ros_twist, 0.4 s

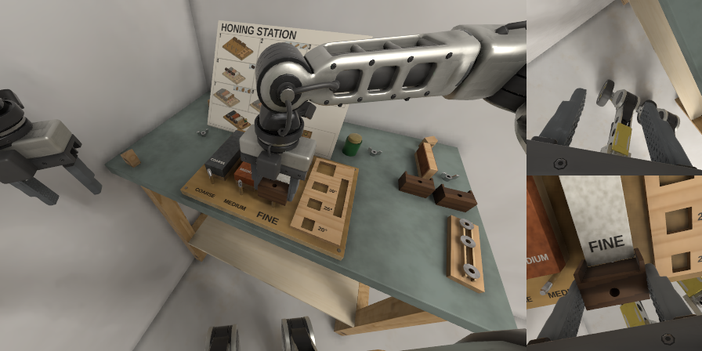R 350 -49 81, 0 0 -100, -48 -88 0, 59. L 350 309 112, 0 0 -100, 26 -97 0, 58. Base. Head -5 48. Camera 118 -7 383, 66 -6 -75, -9 -100 0

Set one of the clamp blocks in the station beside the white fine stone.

right_twist: {linear: {x: 0.000, y: -0.002, z: -0.043}, angular: {x: 0.00, y: 0.00, z: 0.00}}
right_gripper: {position: 0.049}
left_twist: {linear: {x: 0.000, y: 0.000, z: 0.000}, angular: {x: 0.00, y: 0.00, z: 0.00}}
left_gripper: {position: 0.058}
cmd_vel: {linear: {x: 0.000, y: 0.000}, angular: {z: 0.000}}
head: {pan: 0.00, tilt: 0.00}
